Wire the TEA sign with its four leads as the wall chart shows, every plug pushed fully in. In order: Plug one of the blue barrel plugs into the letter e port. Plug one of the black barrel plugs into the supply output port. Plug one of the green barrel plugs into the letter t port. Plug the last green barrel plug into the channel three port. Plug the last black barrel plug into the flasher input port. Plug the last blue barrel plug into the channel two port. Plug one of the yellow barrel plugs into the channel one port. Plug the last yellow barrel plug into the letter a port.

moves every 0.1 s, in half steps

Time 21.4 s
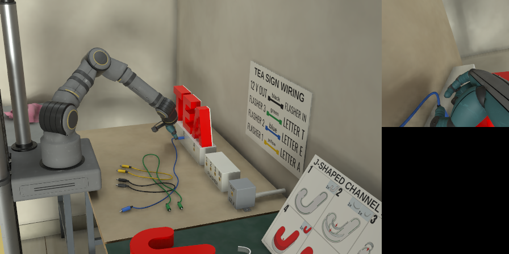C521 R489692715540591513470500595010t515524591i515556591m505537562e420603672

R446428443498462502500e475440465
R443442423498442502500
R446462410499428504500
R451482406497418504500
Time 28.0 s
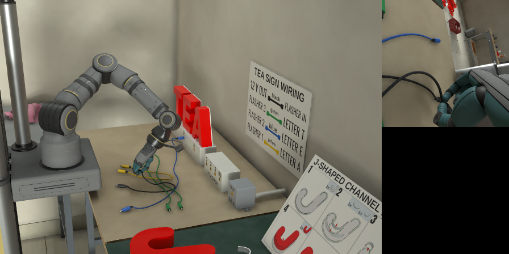C521 R464691628480594529429507430000t514530590i516545592m506537556e430609670

R574496452507584491500t501504498i501496498
R574498452505584489500m500500499
R572498452505584489500t501505498i501495497m500500498
R573498454503586490500
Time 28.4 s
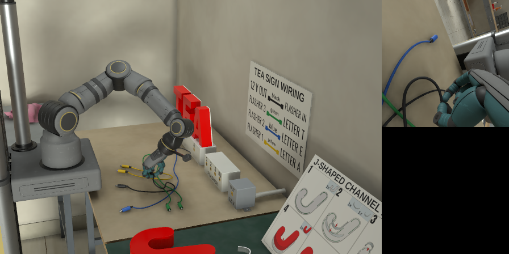C521 R476690621500593536406512468000t514530590i516545592m506537555e443612660

R573496454503586490500m500501498
R575496456500586488500
R575496456498584488500
R575496458498584488500e533512447
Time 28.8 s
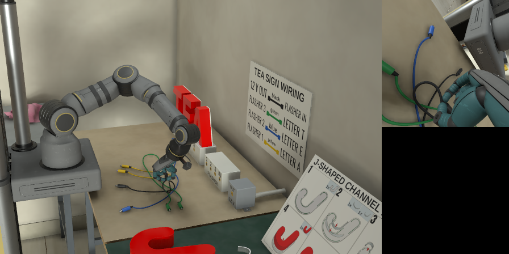C521 R486690615518593533402517506000t514530590i516545592m506538553e451613649

R573496458497584490500
R575496458497586490500
R575496460495586491500
R575498460495586491500
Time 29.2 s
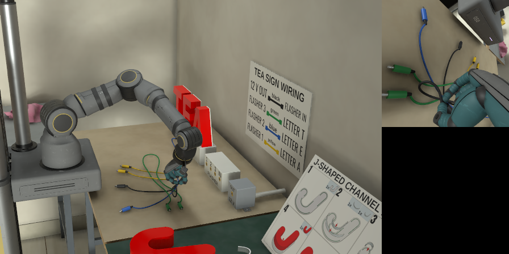C521 R499690607536592517418523552000t514530590i516545592m506538553e455615642

R578500461493586491500
R580506463493584491500
R585518471491576493500
R584532479493566495500
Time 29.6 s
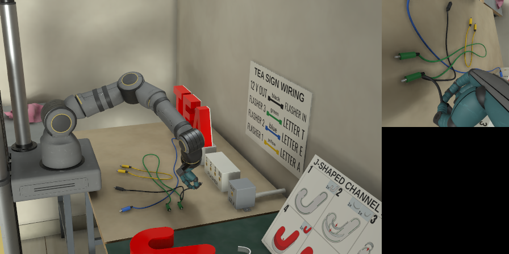C521 R512690601542590496448528581000t514530590i516545592m506538553e457616638

R569540489494546497500
R552542499497528496500
R531530502
hold
